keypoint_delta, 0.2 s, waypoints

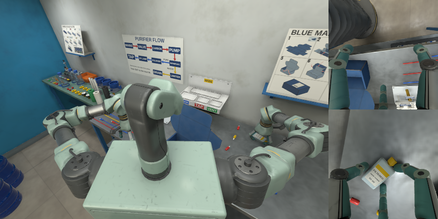R 563 766 656, 16 98 12, -64 20 -74, 63, tips 0 -46 147, 31 18 145, -32 18 145. L -226 620 588, 9 100 -1, -96 9 26, 142, tips 0 82 146, 71 -41 147, -71 -41 146. Base. Camera 784, -5 59 80, 100 8 0

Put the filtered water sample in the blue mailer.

R500500505487508472507496519t500512498i486492497m513493497 L500500500t500500500i500500500m500500500 B500500500
